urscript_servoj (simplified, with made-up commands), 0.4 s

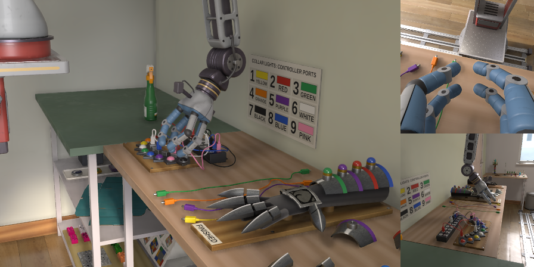R joints 5 66 106 -13 47 -97, 485 -72 105, -61 -11 -78, -23 97 4, 16, tips 18 -16 146, 18 16 147, -18 17 146, -18 -17 146. Torso joints 599. Base. Camera 81 -1144 451, 39 88 -26, 92 -40 1
servoj([0.0879, 1.1455, 1.8483, -0.2294, 0.8160, -1.6917])
rq_move(222)
set_thumb([0.018, -0.016, 0.146])
set_index([0.018, 0.016, 0.147])
set_middle([-0.018, 0.017, 0.146])
set_ring([-0.018, -0.017, 0.146])
set_torso([0.599])
set_base([0.000, 0.000, 0.0000])

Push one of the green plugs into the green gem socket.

servoj([0.1816, 1.3102, 1.6114, -0.1787, 1.1171, -1.6459])
rq_move(221)
set_thumb([0.018, -0.017, 0.147])
set_index([0.018, 0.017, 0.147])
set_middle([-0.018, 0.017, 0.147])
set_ring([-0.018, -0.017, 0.147])
set_base([0.000, 0.000, 0.0001])
